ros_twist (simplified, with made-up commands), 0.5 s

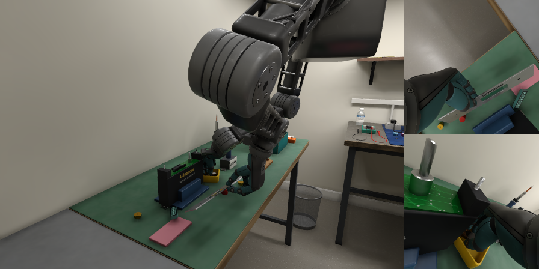R 383 -94 25, 10 -11 -99, 61 -78 15, 21, tips 15 28 124, 24 64 125, 6 65 126, -11 42 57. L 241 140 98, 80 -25 -54, 51 -18 84, 0, tips 15 -41 124, 23 -53 125, 6 -53 124, -10 -43 56. Base. Camera 125 817 432, 28 -93 -24, -96 -29 -1

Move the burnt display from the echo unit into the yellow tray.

right_twist: {linear: {x: 0.000, y: 0.000, z: 0.008}, angular: {x: 0.00, y: 0.00, z: 0.00}}
right_gripper: {position: 0.022}
right_thumb: {thumb_x: 0.000, thumb_y: 0.000, thumb_z: 0.000}
right_index: {index_x: 0.000, index_y: 0.002, index_z: 0.000}
right_middle: {middle_x: 0.000, middle_y: 0.000, middle_z: 0.000}
right_ring: {ring_x: 0.000, ring_y: -0.002, ring_z: 0.007}
left_twist: {linear: {x: 0.000, y: 0.000, z: 0.000}, angular: {x: 0.00, y: 0.00, z: 0.00}}
left_gripper: {position: 0.000}
left_thumb: {thumb_x: 0.000, thumb_y: 0.000, thumb_z: 0.000}
left_index: {index_x: 0.000, index_y: 0.000, index_z: 0.000}
left_middle: {middle_x: 0.000, middle_y: 0.000, middle_z: 0.000}
left_ring: {ring_x: 0.000, ring_y: 0.000, ring_z: 0.000}
cmd_vel: {linear: {x: 0.000, y: 0.000}, angular: {z: 0.000}}
